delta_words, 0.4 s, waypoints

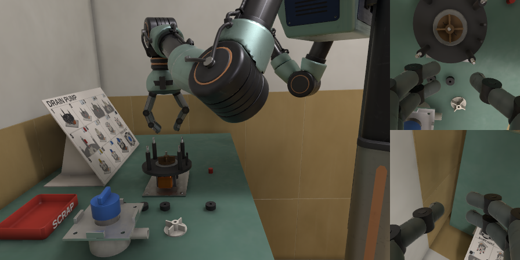R 154 40 1198, -41 84 35, 14 44 -89, 24, tips 0 -21 145, 12 20 146, -12 20 146. L -80 157 681, 0 100 4, 100 0 2, 32, tips 0 26 145, 12 -24 147, -12 -24 147. Base. Camera 349, -1 24 97, 100 3 0

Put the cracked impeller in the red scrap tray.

R right 2 up 2 near 4 tipaway 0t500499500i500500500m500500500 L right 2 near 2 tipaway 0 open 1t500500500i500499500m500500500 B518488466
